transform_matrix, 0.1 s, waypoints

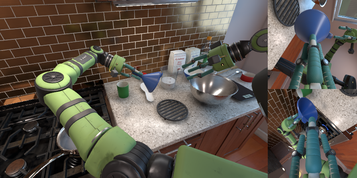R 494 149 302, 6 79 -61, 16 -61 -78, 46. L 484 366 246, 26 -86 -44, 60 -21 77, 17. Camera -31 149 552, 74 36 -57, 41 -91 -3
right matrix: 0.985 0.160 0.062 0.494 0.049 -0.606 0.794 0.149 0.165 -0.779 -0.605 0.302; gripper: 0.046
left matrix: 0.754 0.603 0.260 0.484 0.468 -0.215 -0.857 0.366 -0.461 0.768 -0.444 0.246; gripper: 0.017

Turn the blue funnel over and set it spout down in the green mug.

right matrix: 0.973 0.226 0.042 0.496 0.022 -0.275 0.961 0.201 0.229 -0.935 -0.272 0.300
left matrix: 0.705 0.571 0.420 0.506 0.331 0.257 -0.908 0.345 -0.627 0.779 -0.008 0.267; gripper: 0.000
